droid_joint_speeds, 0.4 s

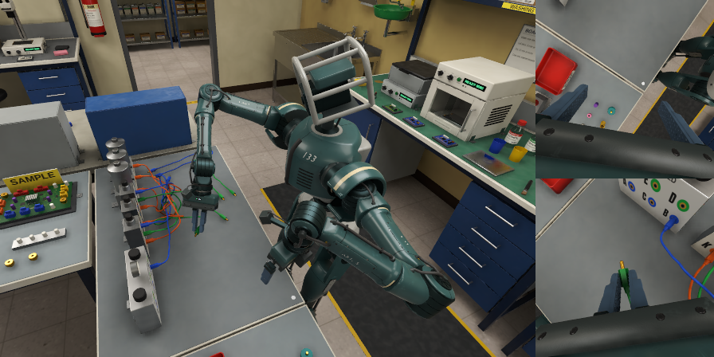R joints 111 28 -121 108 89 -37 26, 478 -20 144, 29 41 -87, 82 -57 0, 14. L joints 80 83 -50 122 113 -103 -24, 332 316 292, 9 -24 -97, -93 -36 1, 110. Torso joints 457. Base. Camera 575 722 940, -33 -71 -62, -91 40 3

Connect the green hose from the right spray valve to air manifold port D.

[0.01, -0.53, -0.03, -0.43, -0.40, -0.41, 1.66, 1.00, 0.01, -0.01, 0.00, -0.01, 0.01, -0.01, 0.00, 0.00, -0.004, 0.000, 0.000, 0.000]
